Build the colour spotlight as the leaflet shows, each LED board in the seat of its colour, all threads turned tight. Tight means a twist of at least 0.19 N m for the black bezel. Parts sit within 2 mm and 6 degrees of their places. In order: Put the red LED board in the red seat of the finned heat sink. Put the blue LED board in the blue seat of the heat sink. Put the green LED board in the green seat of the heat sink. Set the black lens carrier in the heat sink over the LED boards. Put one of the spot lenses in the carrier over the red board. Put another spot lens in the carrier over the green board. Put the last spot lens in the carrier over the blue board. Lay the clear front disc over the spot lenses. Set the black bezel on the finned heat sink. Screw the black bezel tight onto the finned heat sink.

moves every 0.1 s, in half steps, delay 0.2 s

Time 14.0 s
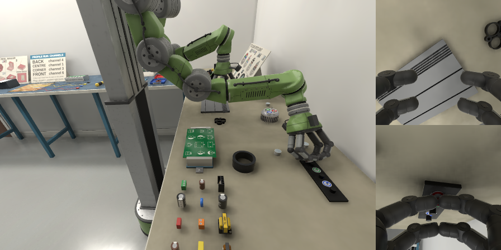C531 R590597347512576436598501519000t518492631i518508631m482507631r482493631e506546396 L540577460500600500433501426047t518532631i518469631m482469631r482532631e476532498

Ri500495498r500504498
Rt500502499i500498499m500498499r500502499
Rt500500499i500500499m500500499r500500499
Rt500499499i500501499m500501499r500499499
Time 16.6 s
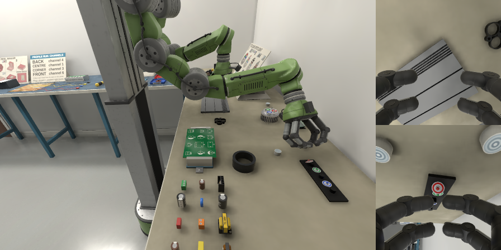C531 R589589354512576436598500519009t518488631i518512631m482512631r482488631e504545398 L540577460500600500433501426047t518532631i518469631m482469631r482532631e476532498

hold
hold
hold
R498498499
hold
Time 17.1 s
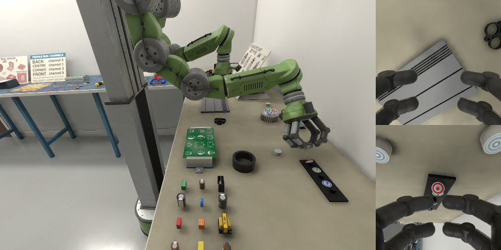C531 R589589354512575435598500519009t518488631i518512631m482512631r482488631e504546398 L540577460500600500433501426047t518532631i518469631m482469631r482532631e476532498

hold
hold
R498504496500494500500
R500510490500488500500
R500516486500482500500
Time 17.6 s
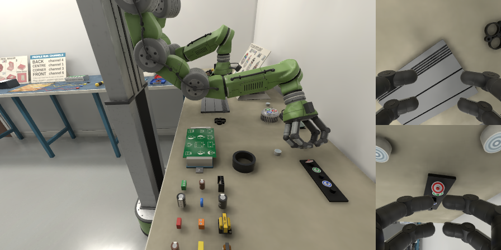C531 R589589353512575435598500519009t518488631i518512631m482512631r482488631e504546398 L540577460500600500433501426047t518532631i518469631m482469631r482532631e476532498

R500518483501480498500
R500520483501482498500
R503516485501486498500
R502516487500492500500
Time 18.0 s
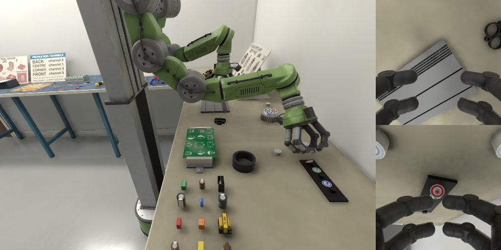C531 R590593350520576438595500530009t518488631i518512631m482512631r482488631e501548397 L540577460500600500433501426047t518532631i518469631m482469631r482532631e476532498

R502516489
R502508494
R499500497
hold
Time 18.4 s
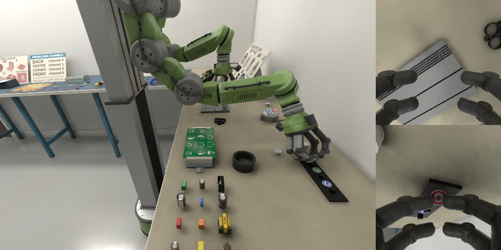C531 R591597347524576439593500537009t518488631i518512631m482512631r482488631e499549396 L540577459500600500433501426047t518532631i518469631m482469631r482532631e476532498

hold
Rt500503500i500497500m500497500r500503500
Rt500505500i500495500m500495500r500505500
Rt500505500i500495500m500495500r500505500
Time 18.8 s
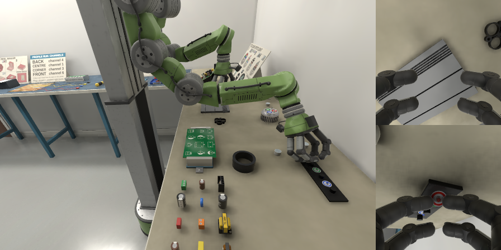C531 R591597347524576439593500537009t518488631i518512631m482512631r482488631e499549396 L540577460500600500433501426047t518532631i518469631m482469631r482532631e476532498

Rt500504500i500495500m500495500r500505500
Rt500504500i500495500m500495500r500504500
Rt500501498i500496497m500498498r500503498
Rt500502497i500494495m500496496r500504496
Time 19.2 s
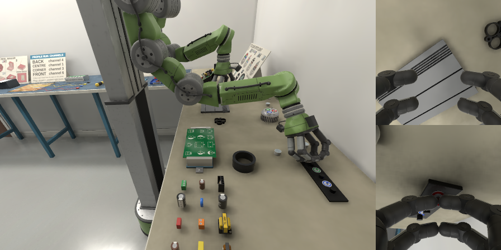C531 R591597347524576439593500537000t518492631i518508632m482507631r482493631e499549396 L540577460500600500433501426047t518532631i518469631m482469631r482532631e476532498

hold
Rt500505497i500494497m500494497r500506497
Rt500504499
hold
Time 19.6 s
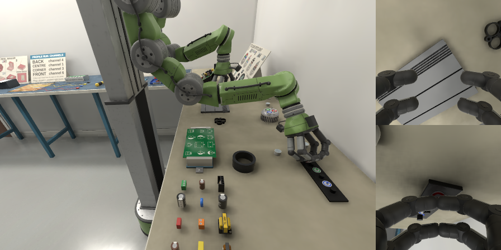C531 R591597347524576439593500537000t518493630i518505629m482506629r482494629e499549396 L540577460500600500433501426047t518532631i518469631m482469631r482532631e476532498

Rm500495498r500505498
Rt500501499i500498499m500498499r500502499
Rt500496500i500504500m500504500r500496500
Rt500493500i500508500m500507500r500492500
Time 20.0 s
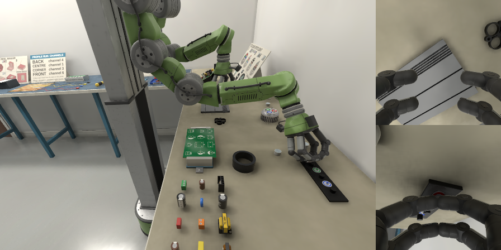C531 R591597347524576439593500537000t518494630i518506630m482506630r482494630e499549396 L540577460500600500433501426047t518532631i518469631m482469631r482532631e476532498

Ri500508501m500507500
Rt500496500
hold
hold
